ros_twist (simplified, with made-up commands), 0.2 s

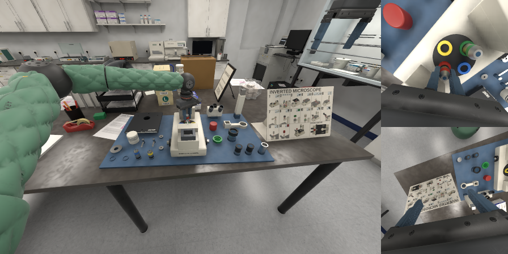R 678 -528 1377, 0 0 -100, 0 100 0, 110. L 796 -2 1005, 0 0 -100, -56 83 0, 23. Base. Head -1 36. Camera 150 -6 1417, 80 -2 -60, -3 -100 0

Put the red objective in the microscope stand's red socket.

right_twist: {linear: {x: 0.000, y: 0.000, z: 0.000}, angular: {x: 0.00, y: 0.00, z: 0.00}}
right_gripper: {position: 0.110}
left_twist: {linear: {x: 0.000, y: 0.000, z: 0.000}, angular: {x: 0.00, y: 0.00, z: -2.10}}
left_gripper: {position: 0.000}
cmd_vel: {linear: {x: 0.000, y: 0.000}, angular: {z: 0.00}}
head: {pan: 0.00, tilt: 0.00}
